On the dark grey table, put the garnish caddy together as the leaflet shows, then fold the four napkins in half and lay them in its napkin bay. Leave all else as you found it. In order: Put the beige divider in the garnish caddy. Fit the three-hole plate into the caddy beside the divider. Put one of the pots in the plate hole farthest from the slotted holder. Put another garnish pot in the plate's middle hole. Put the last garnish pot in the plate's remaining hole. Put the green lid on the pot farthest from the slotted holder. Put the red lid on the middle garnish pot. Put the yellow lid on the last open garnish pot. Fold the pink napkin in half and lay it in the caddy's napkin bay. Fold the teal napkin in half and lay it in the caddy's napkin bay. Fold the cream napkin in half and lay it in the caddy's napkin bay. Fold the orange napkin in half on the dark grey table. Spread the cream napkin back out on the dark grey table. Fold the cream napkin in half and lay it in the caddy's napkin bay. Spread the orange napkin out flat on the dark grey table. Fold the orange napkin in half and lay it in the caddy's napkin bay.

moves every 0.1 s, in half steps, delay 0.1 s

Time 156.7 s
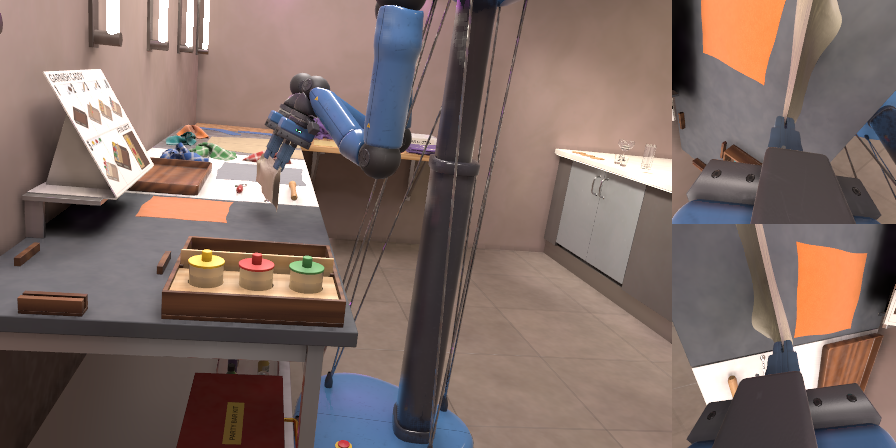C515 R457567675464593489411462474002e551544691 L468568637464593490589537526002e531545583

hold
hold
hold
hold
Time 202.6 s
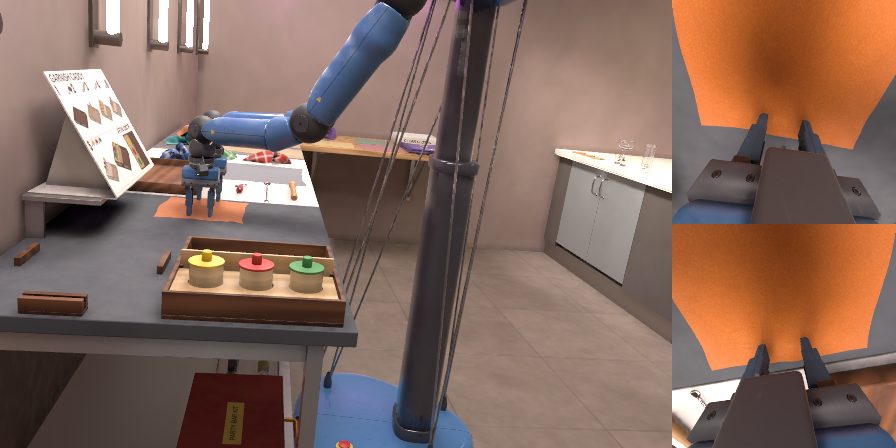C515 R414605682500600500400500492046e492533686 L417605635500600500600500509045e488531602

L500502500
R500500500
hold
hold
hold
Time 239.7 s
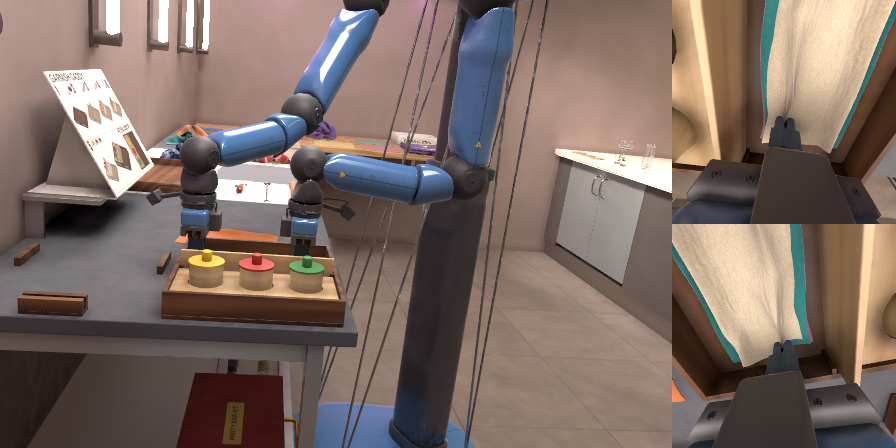C515 R440603524501600499507499400002e483525589 L493603528499600500492500600002e571545542

R500504496 L501506495
R500506496 L501506495
R500506496 L501506495
R500506496
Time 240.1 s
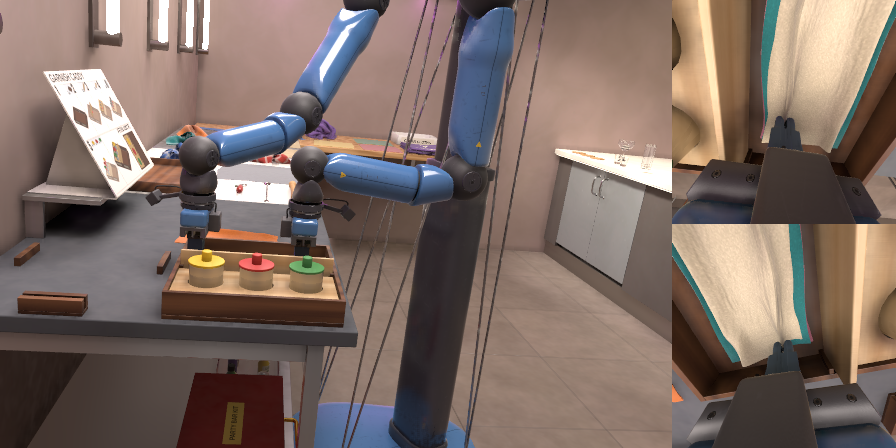C515 R440603524501600499507499400002e483524588 L493603528500600500492500600002e571545542

L502504496
hold
R499504498 L501506497
hold
hold
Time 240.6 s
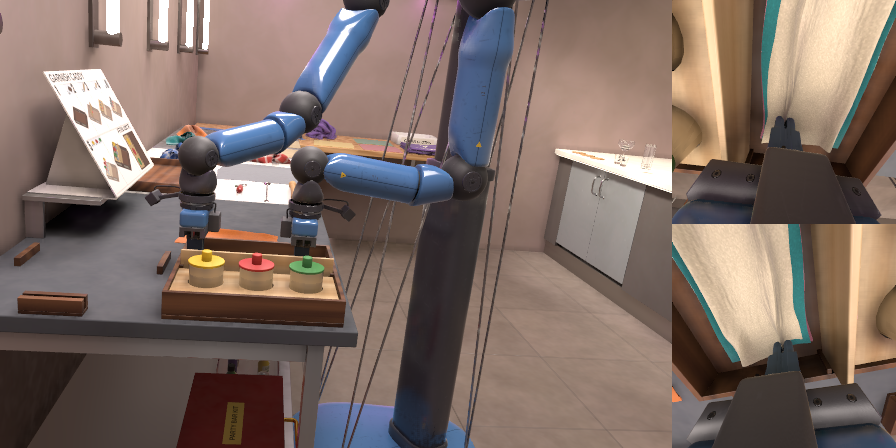C515 R440603523501600499507499400002e483524588 L493603527500600500492500600002e571545542

hold
R500502500 L502500499
R500496500498498501500 L502494499497500499500
R500488500496498500500 L500486500495498499500
R499478503495500499500 L501478502493498500500
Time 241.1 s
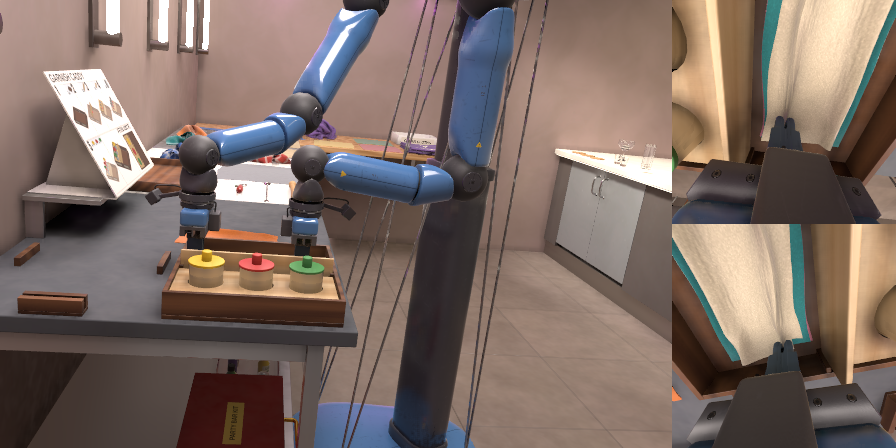C515 R440602523501600497507497400002e484526589 L493601527500600498492502600002e571545542

R500468504490500499500 L500468504490500499500
R501462506484500500500 L501460506485500498500
R502460508480500498500 L501458509480500498500
R502458508479498496500 L502458511478500499500
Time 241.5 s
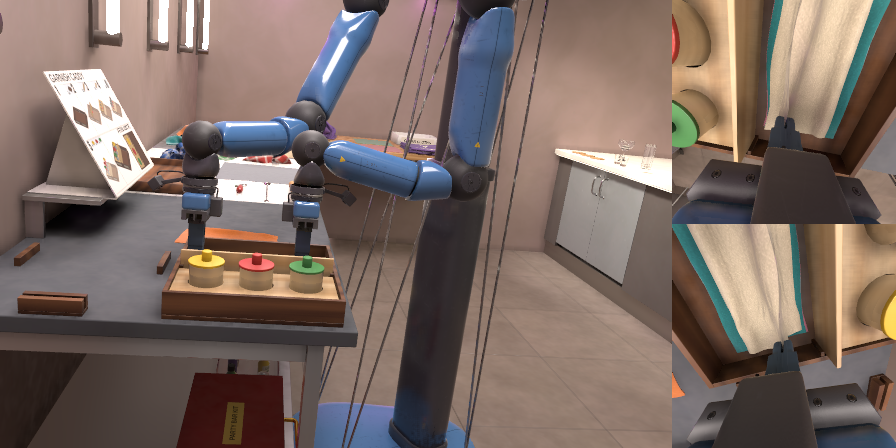C515 R440593524501599486507486401002e487531597 L493593528501599487492513599002e572545542

R501464509480498498500 L501464509480498498500
R501472506483500499500 L501472506485498498500
R501480502487500498500 L500480504489500497500
R501486502493500500500 L499486503492500498500
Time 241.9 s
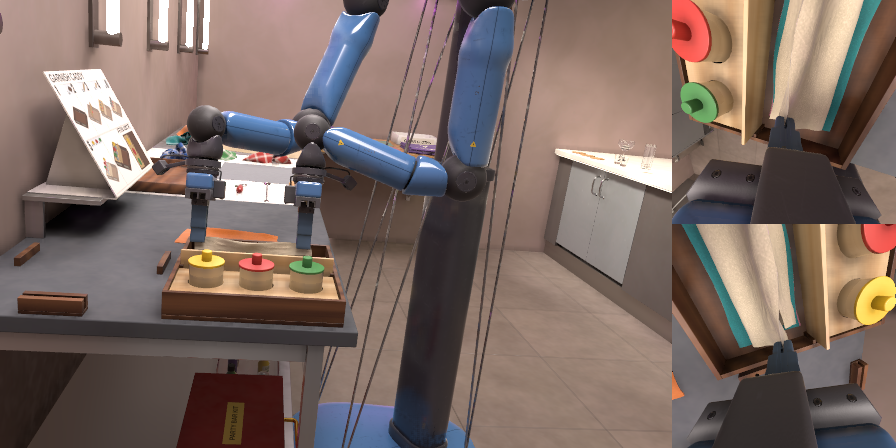C515 R440587526502596473508473404002e489535603 L493586530502597474491526596002e570545542

R501494502497500499500 L501494502
hold
hold
hold
hold
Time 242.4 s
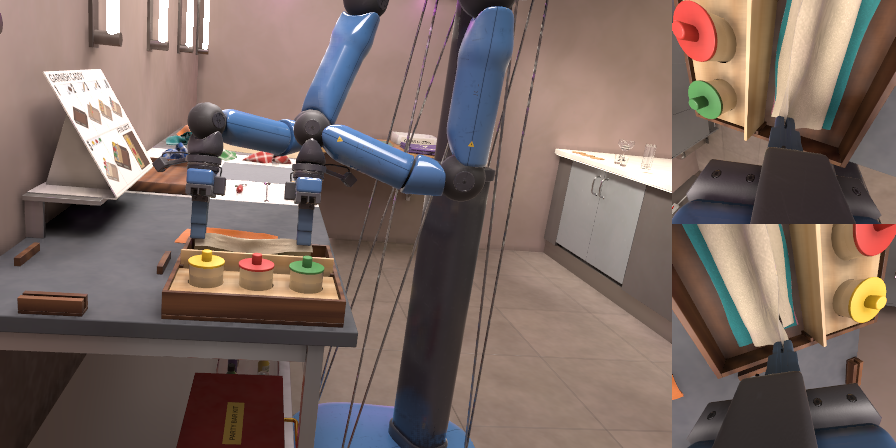C515 R441586526503596472508472404002e489535604 L493586530502596473491527596002e570545542

hold
R500494500 L500496500
R500482500e500484500 L500482500e500484500
R500468500e500466500 L500466500e500466500
R500458500e500458500 L500458500e500458500
R501458502e500460500 L500458500e500460500
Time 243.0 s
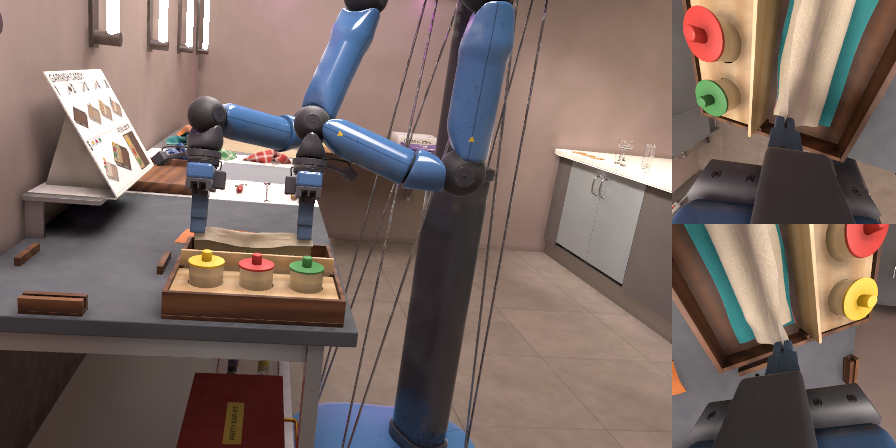C515 R440581526503596472508472404002e489529604 L493580530502596473491527596002e570539542

R501466502e501462502 L500466500e502462499
R500482500e501476502 L500480500e502476499
hold
hold
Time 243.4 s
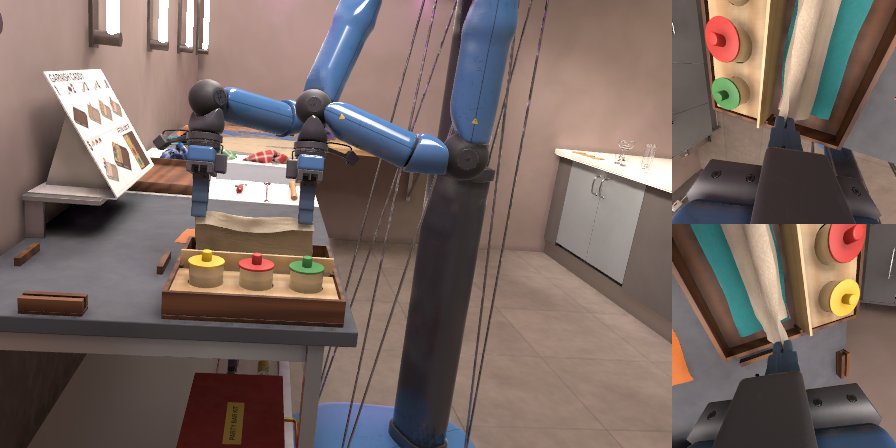C515 R441575526503596472508472404002e489524604 L493574530502596473491527596002e570533542

hold
hold
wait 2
R501498497 L499500498 B500499501
R500498496 L499500494 B499497502
